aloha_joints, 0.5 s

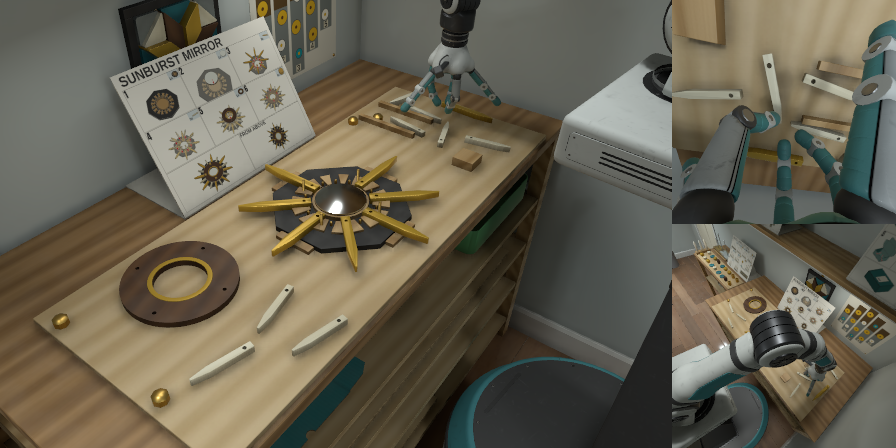R joints 16 50 97 1 34 19, 588 -152 83, 0 1 -100, 80 -60 -1, 27, tips 0 -21 147, 113 -36 129, 13 18 146, -13 18 147, -113 -37 129. Torso joints 788. Base. Camera -122 975 743, 54 -57 -62, -72 -69 1
[0.286, 0.872, 1.690, 0.019, 0.585, 0.336, 0.17, 0.000, -0.021, 0.147, 0.113, -0.036, 0.129, 0.013, 0.018, 0.146, -0.013, 0.018, 0.147, -0.113, -0.037, 0.129, 0.788, 0.000, 0.000, 0.000]

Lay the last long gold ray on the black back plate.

[0.433, 0.971, 1.517, 0.002, 0.652, 0.901, 0.17, 0.000, -0.022, 0.147, 0.113, -0.037, 0.129, 0.013, 0.018, 0.146, -0.013, 0.018, 0.147, -0.113, -0.037, 0.129, 0.788, 0.000, 0.000, 0.000]
